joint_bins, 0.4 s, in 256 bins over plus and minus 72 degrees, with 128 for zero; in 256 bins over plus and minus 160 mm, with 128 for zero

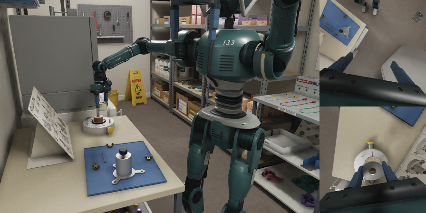R joints 88 96 -107 92 -90 70 -105, 326 -573 162, 2 1 -100, 98 19 2, 51. L joints 139 18 -128 55 -43 103 -153, 520 190 564, 0 0 -100, 0 100 0, 110. Torso joints 495. Base. Camera 1070 621 594, -67 -67 -31, -71 71 0

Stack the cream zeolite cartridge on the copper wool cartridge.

127 127 131 111 133 131 111 91 128 128 128 128 128 128 128 255 128 128 128 128
